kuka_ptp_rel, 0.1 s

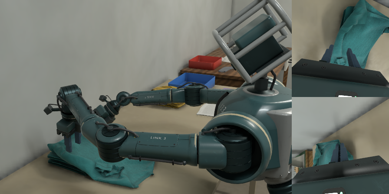R joints 80 23 -83 47 -80 36 25, 747 -127 67, 61 48 -62, 4 -81 -58, 3. L joints 87 17 -72 54 82 -88 35, 636 111 120, 15 -20 -97, -1 -98 20, 43. Torso joints 280. Base. Camera -121 1066 676, 42 -86 -30, -90 -44 0

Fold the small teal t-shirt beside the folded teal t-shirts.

R: PTP_REL {A1 -0.04, A2 0.00, A3 0.05, A4 -0.05, A5 0.07, A6 0.01, A7 -0.11}
R: GRIP(1.2)
L: PTP_REL {A1 -0.82, A2 -0.65, A3 -0.35, A4 -0.81, A5 -0.94, A6 1.32, A7 -0.37}
